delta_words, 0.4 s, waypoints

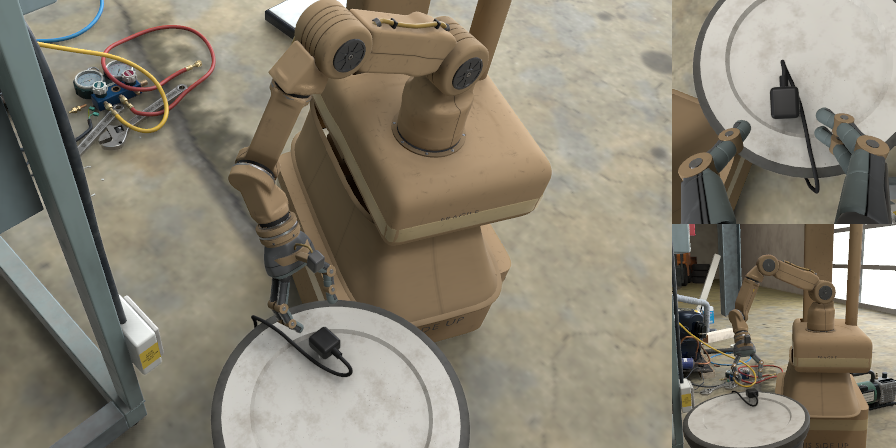R 42 874 529, 40 80 -45, -74 0 -67, 58, tips 0 -37 122, 10 35 123, -10 35 123. Camera 1266, 7 78 62, 100 -9 0

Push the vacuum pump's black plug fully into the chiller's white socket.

R right 12 down 24 near 14 tipaway 0 close 2t500503500i500500500m500500500
